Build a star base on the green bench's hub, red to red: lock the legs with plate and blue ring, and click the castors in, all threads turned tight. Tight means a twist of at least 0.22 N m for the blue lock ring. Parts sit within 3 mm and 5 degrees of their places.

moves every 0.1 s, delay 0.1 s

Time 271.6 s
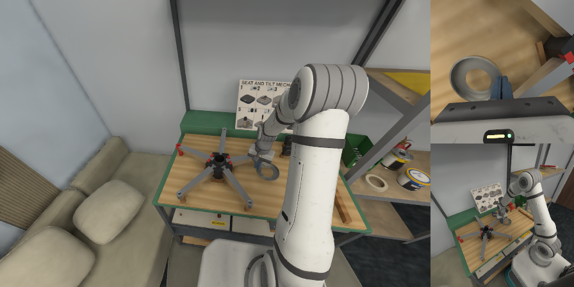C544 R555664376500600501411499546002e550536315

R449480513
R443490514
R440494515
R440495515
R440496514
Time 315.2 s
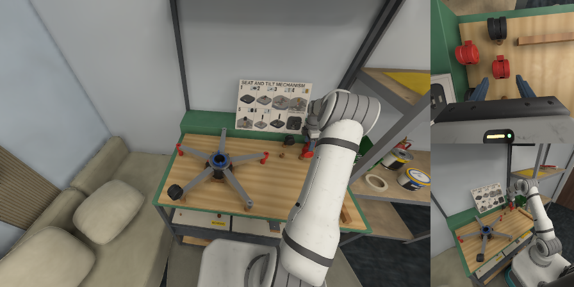C544 R629656403521598498487500401061e580557329

hold
R500501500
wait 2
R501508500
R502515501
R504521501500499500500
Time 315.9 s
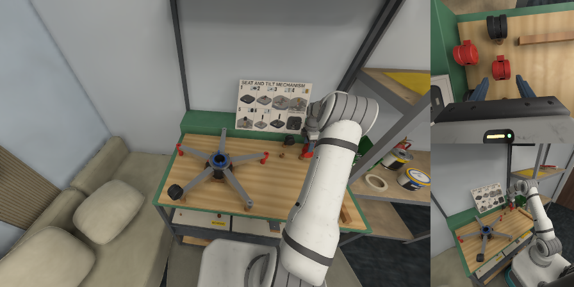C544 R630658403521598498487501401061e581559331

R505524500
R505525499
R505525500
R504521500
R503516499
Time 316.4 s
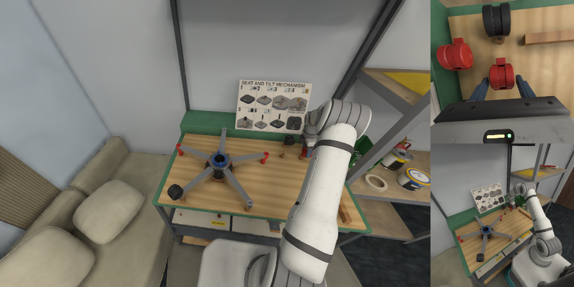C544 R632670403521598498488501401061e583565334

R501509499
R500504500
hold
hold
R500501500500500501460
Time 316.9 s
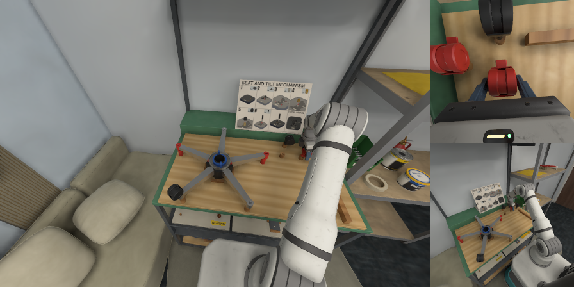C544 R633674403521598498488501401061e584567335

R500501500500500500460
R500501499500500500460
R500500499500500500460
R500500500500500500490
R500501500500500500490
R500499500500500500490
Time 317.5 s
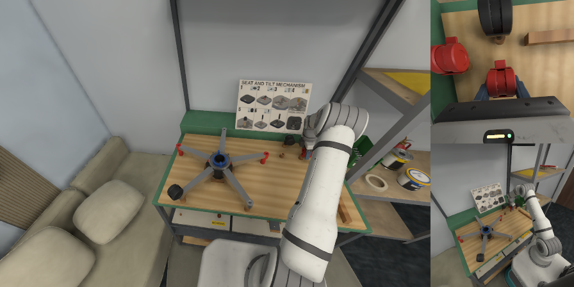C544 R633674403521598498488501401046e585567335

R500491500
R501480500
R501468500
R498461500501499500500
R482463500499492501500
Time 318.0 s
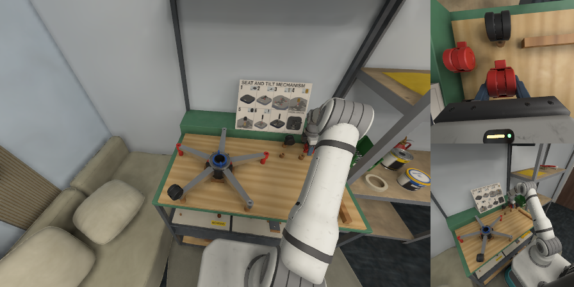C544 R633664403521598498488501401046e583564333

R463469501497484503500
R448481503497478504500
R441491503497475505500
R438497503496474505500
R437499504497473505500
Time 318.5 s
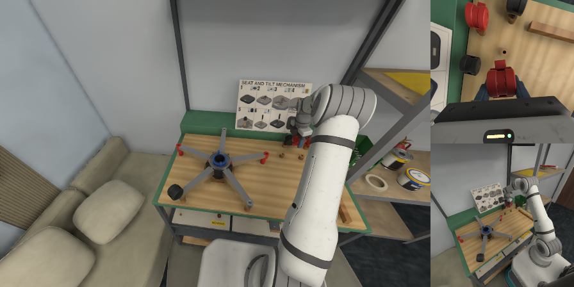C544 R609652404516599500523497403046e572552328

R437499504498473505500
R437499503498473505500
R437499503499473504500
R437499504499473504500
R437498504500472504500
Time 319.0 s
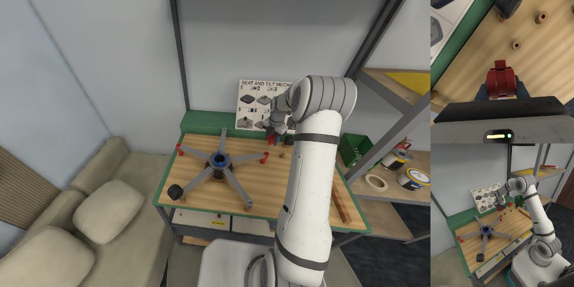C544 R575651406507600503568497427046e558546326

R437499503500472504500
R437499503500473504500
R437498504501473504500
R437498504502473504500
R437499504502473504500
